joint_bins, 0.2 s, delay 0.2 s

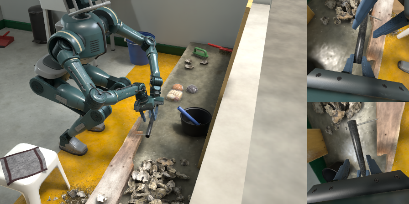R joints 55 29 -89 97 41 -71 -25, 454 -78 357, 30 5 -95, -94 -17 -30, 50. L joints 56 26 -96 81 -101 35 -30, 447 -2 322, 9 -56 -82, -99 -16 0, 24. Torso joints 8. Camera 943 -1464 1453, -27 79 -55, 94 33 2

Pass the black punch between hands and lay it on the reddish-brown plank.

134 156 124 149 123 127 111 117 118 118 123 127 104 124 147 1 128
